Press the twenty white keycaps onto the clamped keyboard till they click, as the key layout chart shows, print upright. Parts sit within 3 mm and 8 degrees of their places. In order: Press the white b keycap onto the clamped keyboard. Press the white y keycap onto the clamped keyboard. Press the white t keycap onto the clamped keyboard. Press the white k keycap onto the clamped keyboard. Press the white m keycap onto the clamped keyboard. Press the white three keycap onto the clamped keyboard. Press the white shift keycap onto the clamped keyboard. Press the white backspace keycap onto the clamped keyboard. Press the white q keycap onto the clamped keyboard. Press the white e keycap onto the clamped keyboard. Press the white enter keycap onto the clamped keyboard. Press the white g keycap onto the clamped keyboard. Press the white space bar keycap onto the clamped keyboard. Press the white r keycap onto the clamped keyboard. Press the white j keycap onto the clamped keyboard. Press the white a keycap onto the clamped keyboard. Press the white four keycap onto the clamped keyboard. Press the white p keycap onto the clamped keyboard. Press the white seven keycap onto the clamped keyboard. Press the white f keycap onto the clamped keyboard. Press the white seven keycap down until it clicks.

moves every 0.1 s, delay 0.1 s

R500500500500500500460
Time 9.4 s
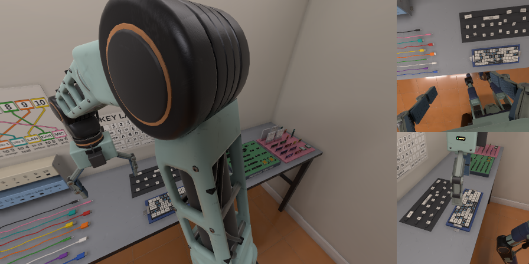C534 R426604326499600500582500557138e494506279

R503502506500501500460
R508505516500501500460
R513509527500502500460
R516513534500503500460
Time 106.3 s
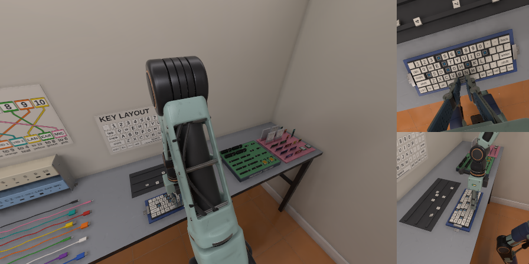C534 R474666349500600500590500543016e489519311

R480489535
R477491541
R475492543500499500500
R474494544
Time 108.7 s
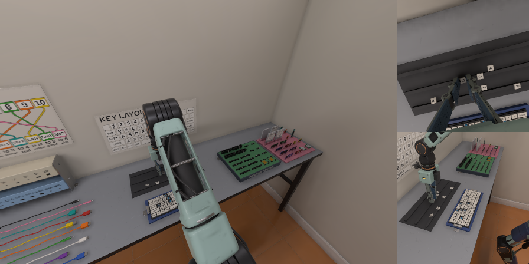C534 R445669398500600500590500545016e475547334

hold
R500501500500500500494
hold
hold
R500492500
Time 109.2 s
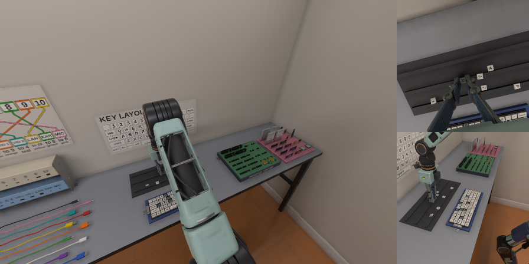C534 R445669398500600500590500545015e475547335

R501484498500499500500
R503484491500491500500
R505489484500482500500
R508492477499475500500
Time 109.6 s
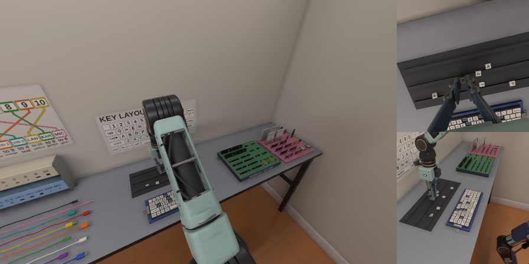C534 R446664397500600500587500550015e476543332

R510492473499470500500
R511494471499468500500
R510496470499467500500
R510498471499467500500
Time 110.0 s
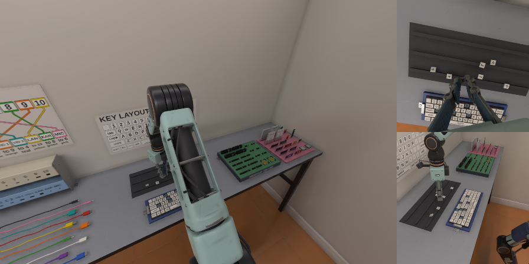C534 R450661385500600500558500582015e482534327

R511500471499467500500
R511502470499468500500
R510504470499468500500
R510505470500467500500
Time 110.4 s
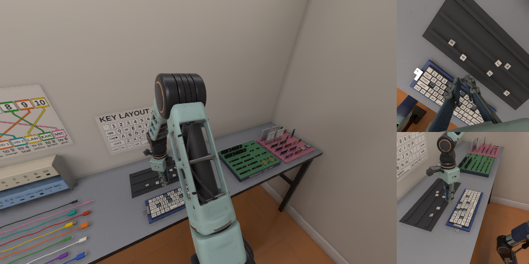C534 R455661372500600500511500599015e489527323

R510507471500468500500
R508507476499474500500
R506506483499481500500
R503504491500490500500
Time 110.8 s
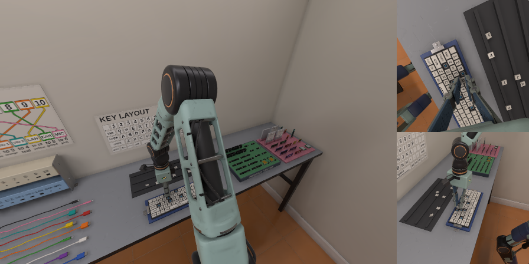C534 R459663360500600501465500594015e493524320

R501501497500497500500
hold
hold
R500506500
